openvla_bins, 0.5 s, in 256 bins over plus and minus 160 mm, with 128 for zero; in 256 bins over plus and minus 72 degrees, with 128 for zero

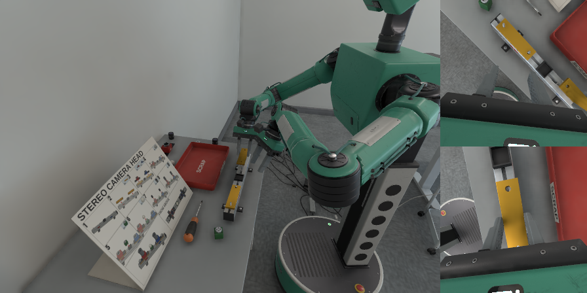R 107 31 1150, -10 98 18, -97 -14 22, 35. L 139 68 932, -39 85 35, -37 -50 79, 50. Base. Camera 744, -1 -84 -54

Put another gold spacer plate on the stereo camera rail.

132 138 133 127 128 128 59 128 128 128 128 128 128 116 128 128 128
